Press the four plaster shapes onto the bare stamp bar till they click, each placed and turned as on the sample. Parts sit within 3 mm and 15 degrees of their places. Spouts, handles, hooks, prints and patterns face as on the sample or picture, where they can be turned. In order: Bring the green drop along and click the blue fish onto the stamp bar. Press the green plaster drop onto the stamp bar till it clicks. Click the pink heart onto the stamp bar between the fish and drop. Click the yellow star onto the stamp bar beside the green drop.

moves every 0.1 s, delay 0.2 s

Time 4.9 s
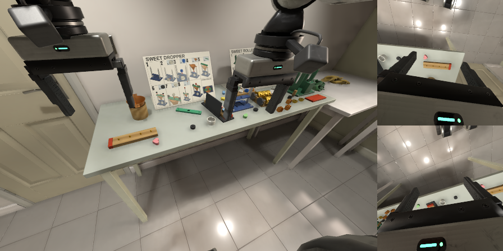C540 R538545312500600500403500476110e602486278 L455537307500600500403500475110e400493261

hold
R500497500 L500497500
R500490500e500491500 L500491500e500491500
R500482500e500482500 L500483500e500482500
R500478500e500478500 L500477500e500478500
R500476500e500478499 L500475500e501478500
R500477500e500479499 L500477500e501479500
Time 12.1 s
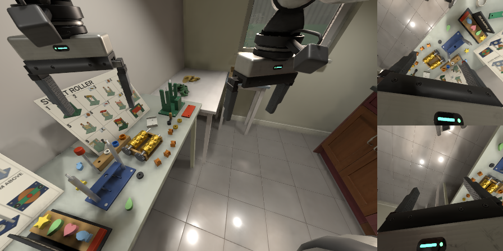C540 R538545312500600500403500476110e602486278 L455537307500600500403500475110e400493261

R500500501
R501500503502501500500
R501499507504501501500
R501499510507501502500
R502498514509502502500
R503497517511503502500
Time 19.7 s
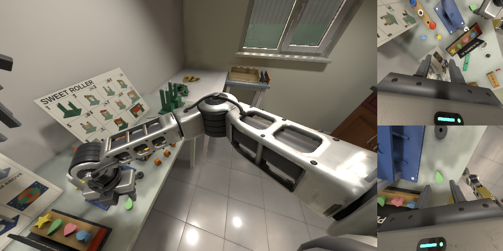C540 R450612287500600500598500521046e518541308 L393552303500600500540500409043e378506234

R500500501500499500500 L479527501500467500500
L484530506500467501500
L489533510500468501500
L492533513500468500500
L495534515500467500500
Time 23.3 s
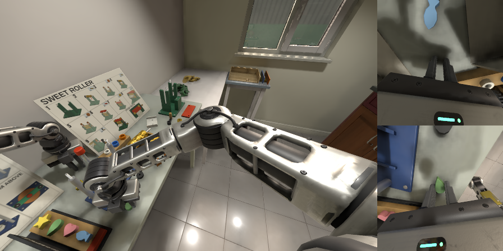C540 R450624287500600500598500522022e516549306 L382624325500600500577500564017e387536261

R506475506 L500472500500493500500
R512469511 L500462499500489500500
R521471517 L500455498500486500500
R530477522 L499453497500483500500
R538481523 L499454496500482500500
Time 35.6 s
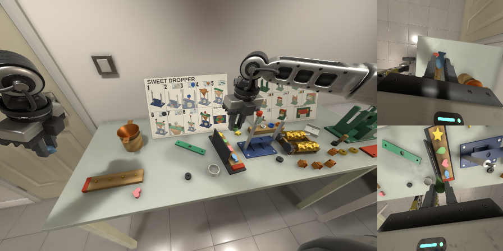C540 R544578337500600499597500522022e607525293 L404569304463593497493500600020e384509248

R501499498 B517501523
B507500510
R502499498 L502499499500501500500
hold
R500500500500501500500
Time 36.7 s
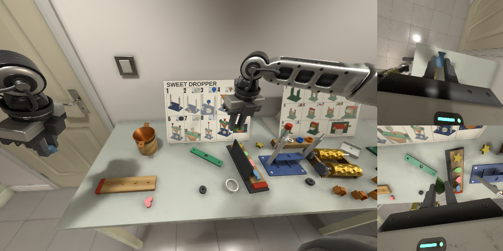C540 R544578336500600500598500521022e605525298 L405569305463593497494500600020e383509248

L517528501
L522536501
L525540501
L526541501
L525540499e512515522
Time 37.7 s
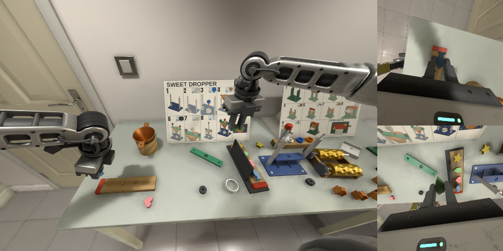C540 R544578336500600500598500521022e605525298 L425601304463593498494500600020e392521266

L500500500
hold
L500501500500500500490
L499508500
L499516501
L499521501500501500500
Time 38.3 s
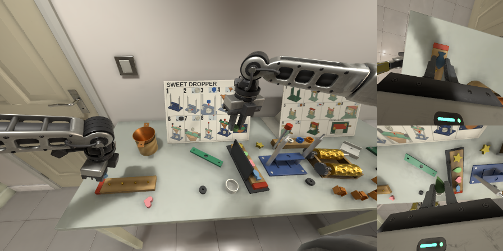C540 R544578336500600500598500521022e605525298 L426603304463593498493500600020e393522267

L499524501
L499522500
L499517500
L500511500
L500508500
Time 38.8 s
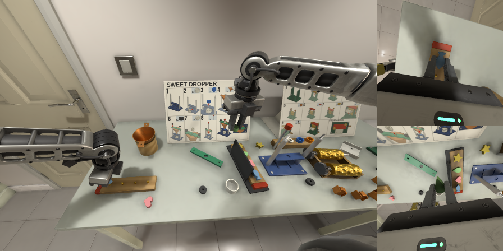C540 R544578336500600500598500521022e605525298 L425615304463593498494500600020e394528269

L500507500
L500507500
L499507500
L498508500
L498512500
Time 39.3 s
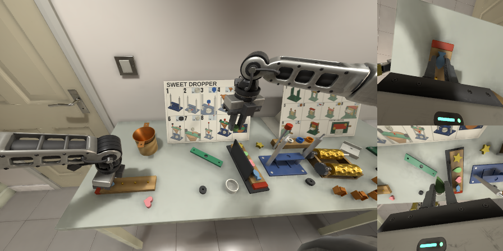C540 R544578336500600500598500521022e605525298 L425619305463593498494500600020e395531270

L497514500
L497514500
hold
L498510500e498508498
L499505500e496508496
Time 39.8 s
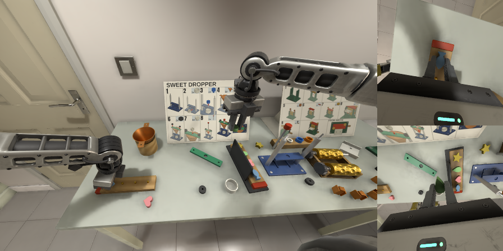C540 R544578337500600500598500521022e605525298 L425620305462593498494499600020e394532271

L499499500e496504496
L500494500
L500493500
hold
hold
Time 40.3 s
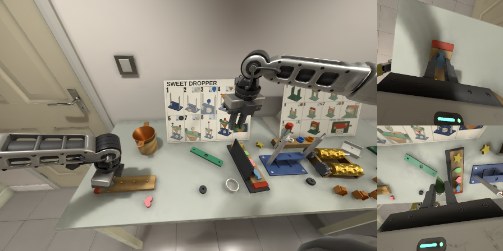C540 R544577336500600500598500521022e605525298 L425617304463593498494500600020e394532269

hold
R492502497 L501503500
R481503494500501500500 L501507500500500500510
R470505490 L500506500500500500509
R461506487500501500500 L500500500
R456507486500502500500e472495520 L500491500500500499500
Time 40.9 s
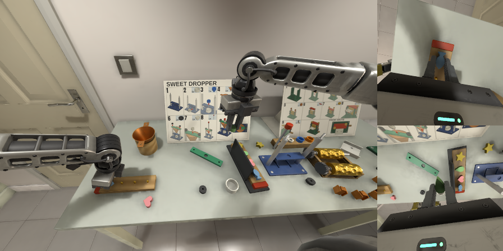C540 R540578335500600500598500521022e603524300 L425618304463593498494500600030e394533269

R454508485500502501500 L499481500500500498500
R454508484500502501500 L496469500500500496500
R454507484500502500500 L493460500500500494500
R454507485500502500500 L489455500500500493500
R454508485500503500500 L486455500500500493500
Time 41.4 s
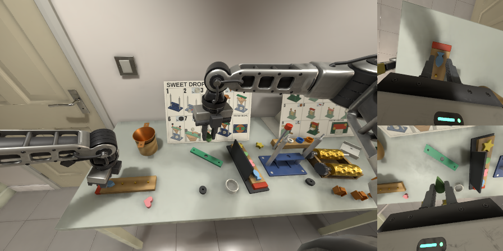C540 R517582327500600500598500518022e587524310 L425611304466594498494500600029e391529266

R454508485500503501500 L484455500500500492500
R454508485500502501500 L483455499500500491500
R455509484500502500500 L482455498500500491500e488486472
R455510485501503500500 L483455498501500492500e491487475
R455511485 L484455498501500492500e493490478
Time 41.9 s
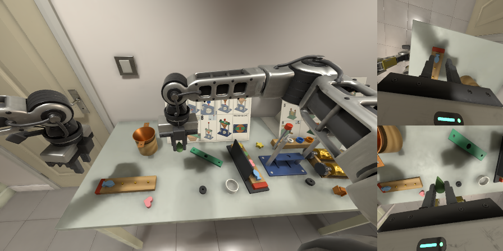C540 R491587319500600499599500513022e563526318 L417586304481598499494500600029e381520251

R455512485500502501500 L485455497500500492500e495491481
R455513485500502501500 L486457496500500493500
R457515486500502500500 L487460496500500495500
R460517487500502500500 L490469498500500497500
R465519488 L493480499500500498500
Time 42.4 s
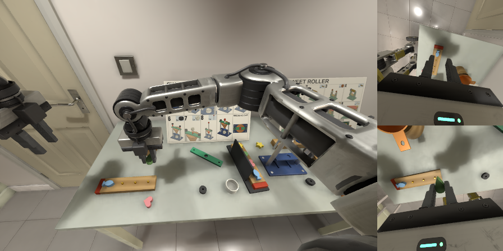C540 R466593311500600500600500509022e537530316 L408561303496600500495500600029e377514239

R477519492501501501500 L497491500
R488516497
R495509499
hold
hold
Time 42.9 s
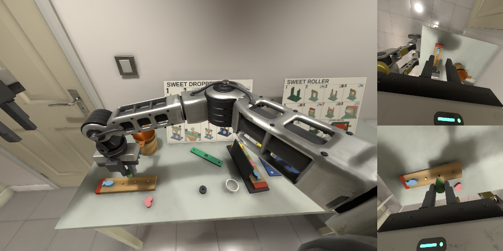C540 R450603305500600500600500506022e521536310 L405551302500600500495500600029e377512237

hold
R501507500499500500490 L500500500
R501516500
R502522500
R501523499500499500500
R501521500
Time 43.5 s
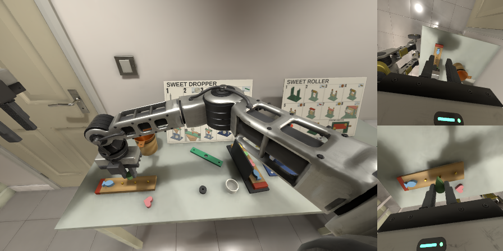C540 R450607305500600500600500506022e521538310 L405551302500600500495500600029e377512237

R500517500
R500512500
R500508500
R500506500
R500506500
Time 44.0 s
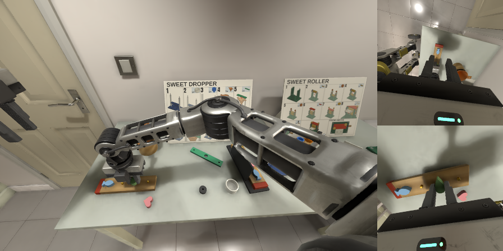C540 R450617305500600499600500507022e520544309 L405551302500600500495500600029e377512237

R500508500
R500509500
R501511500
R501514500
R501514500 L499501501
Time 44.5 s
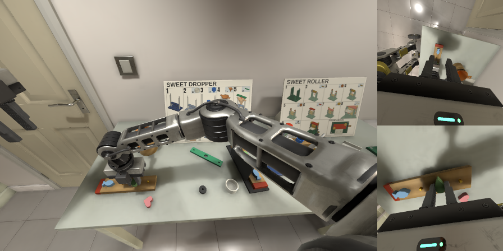C540 R450620305500600500600500507022e519545309 L405551302500600500495500600029e377512238

R501513500
R501509500
R501504500
R501498500
R500493500
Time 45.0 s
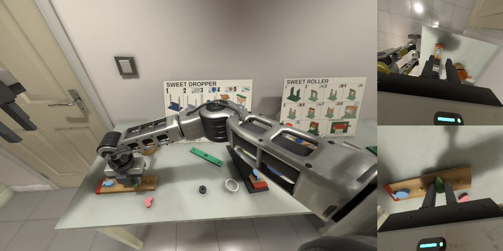C540 R450620305500600500600500507022e519546308 L405551302500600500495500600029e377512238

R500492500
hold
hold
hold
R500503500
R500507500500500500510 L501501500500500500522
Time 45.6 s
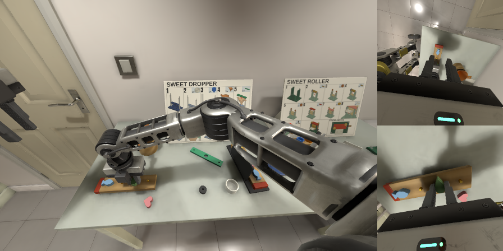C540 R450618305500600500600500507022e520544309 L405551302500600500495500600029e377512237

R500505500500500500509 L507507499500503500500
R500500500 L516515497500508500500
R503491501500499500500 L526523495500516500500
R507482503499497500500 L534529493500522499500
R518476509499494500500 L538532493500526499500
